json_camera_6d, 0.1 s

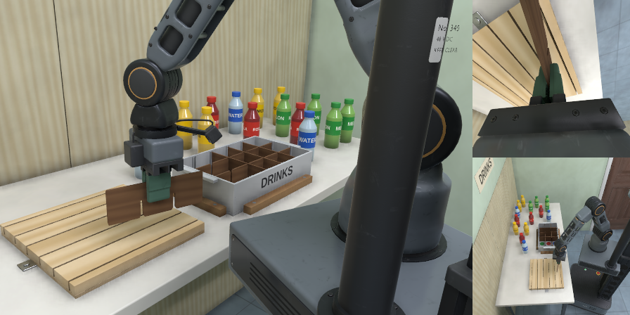R -135 58 684, -4 94 33, 58 29 -76, 2. Base. Camera 388, 4 -94 -33
{"arm": {"position": [-0.135, 0.058, 0.684], "rotation": [0.815, -0.160, 0.557, 0.578, 0.294, -0.761], "gripper": 0.002}, "base": [0.000, 0.000, 0.000]}

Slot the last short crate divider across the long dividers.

{"arm": {"position": [-0.122, 0.042, 0.707], "rotation": [0.899, -0.110, 0.423, 0.435, 0.317, -0.842], "gripper": 0.000}, "base": [0.000, 0.000, 0.000]}
